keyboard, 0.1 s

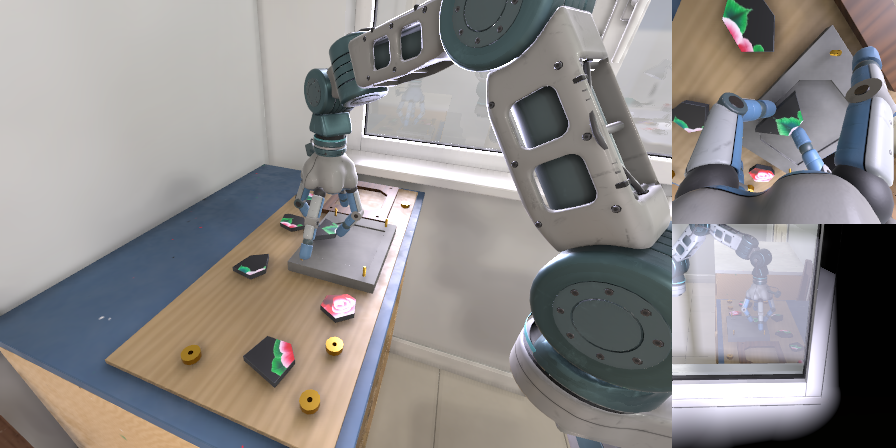R -4 331 546, 0 100 0, 94 0 -34, 38, tips 0 -28 157, 110 0 149, 0 29 157, -110 0 149. Base. Camera 393, 2 51 86, 100 -4 0

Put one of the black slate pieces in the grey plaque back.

> a1 w1 x15
